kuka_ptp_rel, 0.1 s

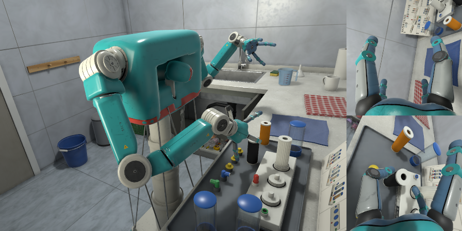R joints 26 19 -46 112 37 -56 86, 394 50 126, 33 75 -57, 92 -40 0, 56, tips 0 -35 123, 96 0 109, 0 35 123, -96 0 108. L joints -13 37 64 122 -72 84 -149, 299 500 361, 83 -52 -23, -56 -72 -41, 126, tips 0 73 123, 73 0 123, 0 -73 123, -73 0 123. Torso joints 530. Base. Camera 603 -714 566, -54 74 -40, 82 56 -7

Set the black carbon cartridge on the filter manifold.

R: PTP_REL {A1 0.00, A2 -0.57, A3 -0.35, A4 -1.37, A5 -0.20, A6 0.88, A7 -0.49}
R: GRIP(54.1)
R: SET_thumb({thumb_x 0.0, thumb_y 2.0, thumb_z -0.1})
R: SET_middle({middle_x 0.0, middle_y -1.9, middle_z 0.0})
